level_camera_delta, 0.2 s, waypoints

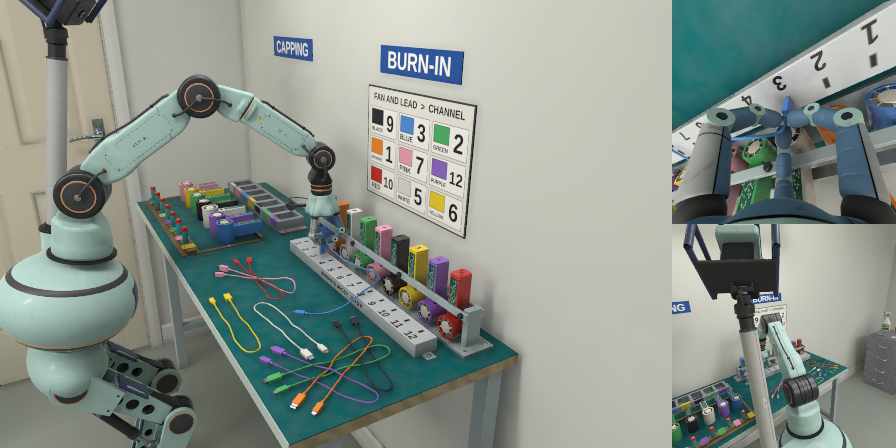R -39 613 1410, 2 100 -4, 52 3 86, 8, tips 0 -11 132, 11 6 133, -11 6 132. Base. Camera 683, 0 37 93, 100 1 0

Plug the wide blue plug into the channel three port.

R499501502500500500495t500504500i501500500m504498500 B500500500
